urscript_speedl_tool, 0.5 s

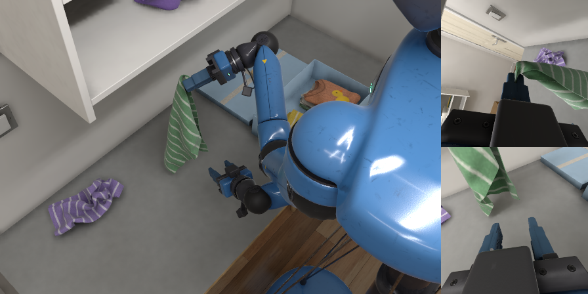R 16 1190 836, -44 46 77, 87 0 50, 45. L -71 900 905, -88 37 -28, 23 87 44, 2. Base. Camera 1333, 1 79 61, 100 -1 0

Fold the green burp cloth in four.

speedl(in_tool([0.000, 0.000, 0.000, 0.00, 0.00, 0.00]), a=5) # right
rq_move(133) # right
speedl(in_tool([0.000, -0.001, 0.000, 0.00, 0.00, 0.00]), a=5) # left
rq_move(255) # left
set_base([0.000, 0.000, 0.000])
